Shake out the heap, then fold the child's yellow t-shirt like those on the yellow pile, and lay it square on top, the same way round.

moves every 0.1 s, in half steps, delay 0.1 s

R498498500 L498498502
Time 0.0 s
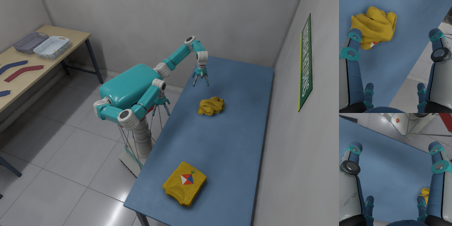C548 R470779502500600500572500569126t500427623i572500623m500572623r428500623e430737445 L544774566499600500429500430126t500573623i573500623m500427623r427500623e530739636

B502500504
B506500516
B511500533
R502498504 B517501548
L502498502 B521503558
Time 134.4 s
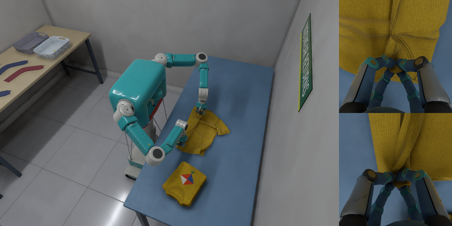C548 R504838469499600500539500408004t500491620i509500619m500508619r493500619e465777409 L547834538499600501408499461005t500509620i509500620m500491619r492500620e546758607

R504508498 L514520494
R502506498 L512518496
R502504498 L510516496
R502504500 L506514498
R502504500 L504510498
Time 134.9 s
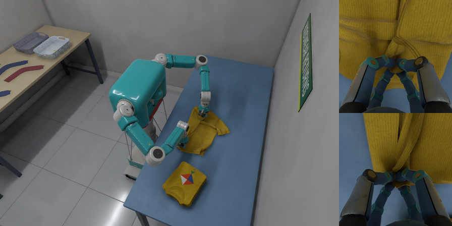C548 R506840468499600500539500408004t500491620i509500619m500508619r493500619e465778410 L551840536499600500408499461005t500509620i509500620m500491619r492500620e546763604

L502504498
L500500500
hold
hold
L494494502
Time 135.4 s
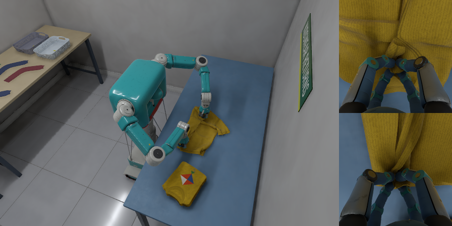C548 R506841468499600500539500408004t500491620i509500619m500508619r493500619e465778410 L552842536499600500408499461005t500509620i509500620m500491619r492500620e546763604

R496498502500500498500 L490492504498500498500
R494498502 L484492506
R492500502 L478494508
R494502502 L478500508
R494502502 L480504508
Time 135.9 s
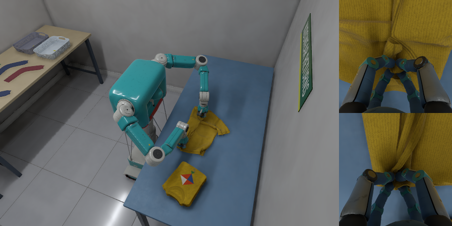C548 R505841468500600500539500408004t500491620i509500619m500508619r493500619e464778410 L548841537500600499408500461005t500509620i509500620m500491619r492500620e546763605

R496502502 L484506506
R498502502 L488508504
hold
R498498500
hold
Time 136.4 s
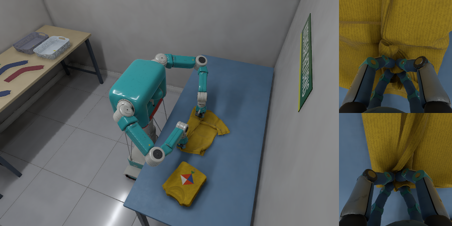C548 R505842468500600500539500408004t500491620i509500619m500508619r493500619e464779410 L545843538500600500408500461005t500509620i509500620m500491619r492500620e545764606

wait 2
Ri470500474m500469472r529500474 Lt500478483i468500471m500531473r531500471
Rt500513490i479500484m500478483r520500484 Lt500486489i477500482m500522483r522500482
Rt500496500i500500499m500500498r498500499 Lt500504499i499500497m500500498r499500497
Rt500483503i518500504m500518503r481500504 Lt500517503i517500503m500483503r482500503
Rt500481503i521500504m500521503r478500504 Lt500519504i520500504m500480504r478500504
Rt500484503i520500504m500520504r481500504 Lt500515503i520500504m500481504r480500504
Rt500494502i509500502m500509502r491500502 Lt500506501i509500502m500490502r491500502
Rt500499501r497500501 Lt500501500i502500500m500495501
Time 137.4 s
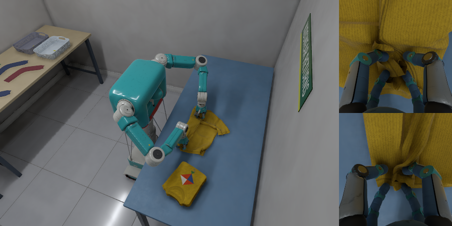C548 R505842468500600500539500408041t500472623i526500623m500526623r474500622e464779410 L545843538500600500408500461040t500528623i527500623m500474623r474500623e545764606

Rt500501500m500499500 Lm500497501
Lr501500500
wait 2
Lm500499500
R498494502500498500500 L500492502
R498486502 L500480502
R500478500 L500470500
R500472500i499500500 L500464500m500501500
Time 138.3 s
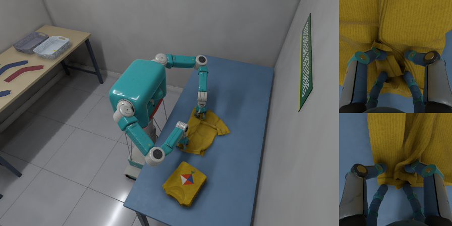C548 R505841468500600500540500408043t500471623i529500624m500529623r471500623e464778409 L546840538500600499408500461046t500529623i529500623m500470623r471500623e546762607

R500470500 L500462500502502500500
R500468500 L502460498
R502466498 L508464494m500501500
R506466498 L518468486500500498500
R516470492 L532474472
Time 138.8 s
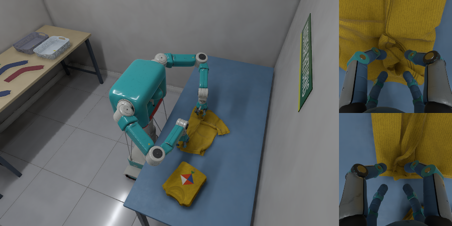C548 R505833468500600500540500408043t500471623i528500624m500528623r471500623e465774408 L547831537500600500408500461045t500529623i529500623m500471623r471500623e546757606

R532472484e512474500 L548476454498500496500
R546476478 L562478442
R554482474r501500500 L568482436498500496500
R554490474498500498500 L566490438
R548496474 L560496444498500496500
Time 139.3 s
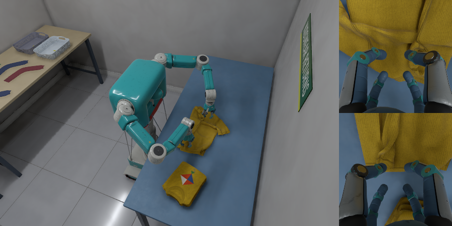C548 R516827463500600500540500408043t500472623i528500623m500528623r471500623e469769410 L563826523503600499408502461044t500529623i529500623m500471623r471500623e547756591

R542502478 L554502450
R538506480 L548508454498500496500
R534510482 L542514460
R530512484 L536516466500500496500
R524512486 L530514470
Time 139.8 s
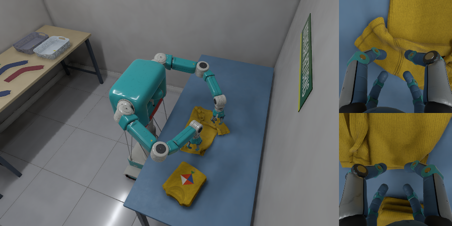C548 R527829457500600500540500408043t500472623i528500623m500528623r472500623e471769412 L575828511504600498408503461044t500529623i529500623m500471623r471500623e545759578

R520510490 L524512476498500498500
R516510492 L520512482498500498500
R514510494 L516512486
R508506496 L510506488
L504500494
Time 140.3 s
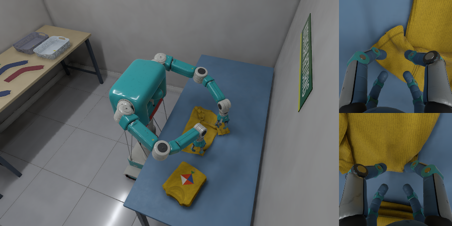C548 R533832455500600500539500408043t500472623i528500623m500528623r472500623e473770415 L582833505506600498408505461044t500529623i529500623m500471623r471500623e541762566

hold
hold
hold
B504500500
B515500500
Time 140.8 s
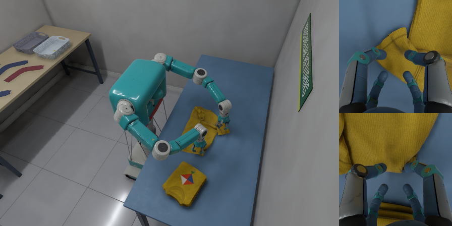C548 R533833454500600500540500408043t500471623i528500623m500528623r472500623e474771415 L583833504506600498408505461044t500529623i529500623m500471623r471500623e541762564

B525500500
L506502498500500500500 B525500500
B516500500
hold
hold
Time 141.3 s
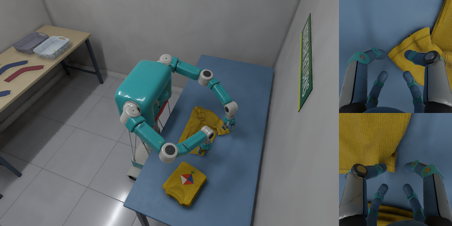C548 R543834450500600500539500408043t500472623i528500623m500528623r472500623e482771411 L593834500506600498408505461044t500529623i529500623m500471623r471500623e550762561

hold
hold
hold
hold
hold
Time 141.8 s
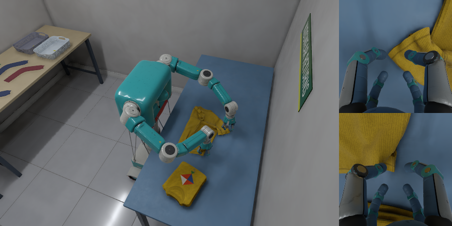C548 R543833450500600500539500408043t500472623i528500623m500528623r472500623e483771411 L593833500506600498408505461044t500529623i529500623m500471623r471500623e550762561

hold
R500500500500494500500t500502500i497500500m500498500r502500500 L500500500
R496502500500490500500t500505500i494500500m500494500r505500500 L498502500
R496504500500486500500t500505500r505500500 L496504502
R498504498500482500500t500505500i494500500m500494500r506500500 L498504502
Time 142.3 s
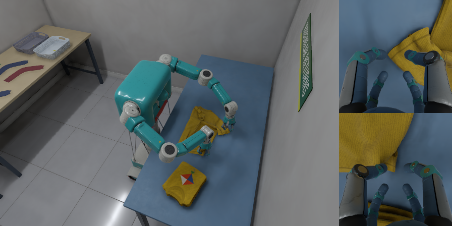C548 R542834451500600500544500410037t500475623i525500624m500525624r474500623e483771411 L592834500506600498408505461044t500529623i529500623m500471623r471500623e550763561

R498506500500480500500t500505500i494500500m500494500r506500500 L500506500
R496508500500476500500t500504499i494500498m500494498r506500498 L500508500
R496510498500472500500t500513494i481500491m500481491r518500491 L498508500
R496510498500470500500t500504499i494500498m500494498r506500498 L498510500500500502500
R496510498500468500500t500508497i489500495m500489495r511500495 L498512500
